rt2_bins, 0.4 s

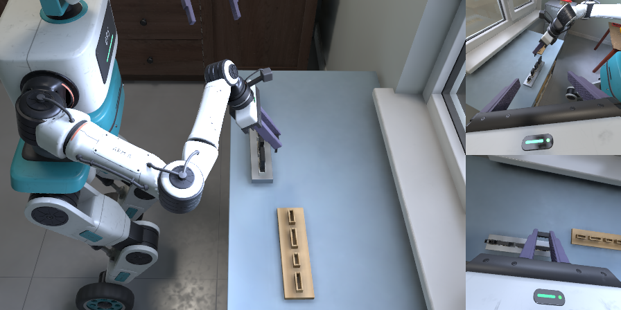R 547 -86 142, 53 -1 -84, -2 -100 0, 30. L 394 217 311, 24 -78 -58, -88 -42 20, 128. Camera 409 -909 1072, 2 64 -77, 100 -3 0

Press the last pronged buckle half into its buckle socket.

0 120 204 128 128 128 128 255 128 128 128 128 128 128 0
